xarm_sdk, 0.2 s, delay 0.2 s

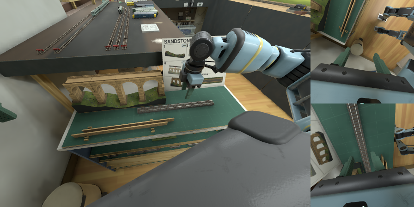R 452 -323 126, 1 0 -100, -95 31 -1, 50. L 357 167 318, 0 1 -100, -100 0 0, 70. Base. Head -26 50. Camera 188 -33 473, 58 -28 -77, -43 -90 0
right.set_servo_cartesian([452.2, -323.2, 125.7, -179.4, 0.3, -108.1])
right.set_gripper_position(386)
left.set_servo_cartesian([357.2, 166.8, 318.4, 179.9, 0.6, -90.2])
left.set_gripper_position(538)
base.move(0.0, 0.0, 0.0)
head.move(-25.6, 50.0)

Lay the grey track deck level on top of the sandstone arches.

right.set_servo_cartesian([452.3, -322.9, 60.7, -179.4, 0.3, -108.1])
left.set_servo_cartesian([357.3, 166.7, 318.5, 179.9, 0.6, -90.2])
base.move(0.2, -0.1, 0.0)
head.move(-25.5, 50.0)
